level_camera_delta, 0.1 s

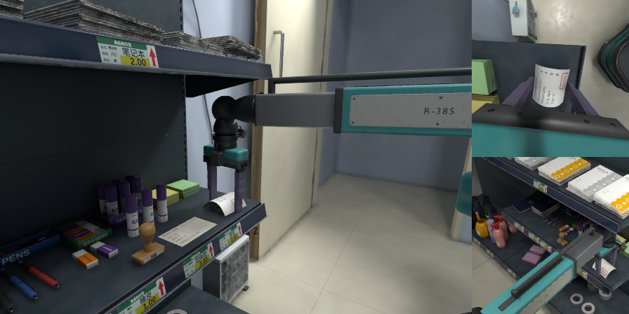R -27 319 757, 0 100 0, 78 0 -63, 85. Camera 331, 0 23 97, 100 -1 0

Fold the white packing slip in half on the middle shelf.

R501504500500500500491
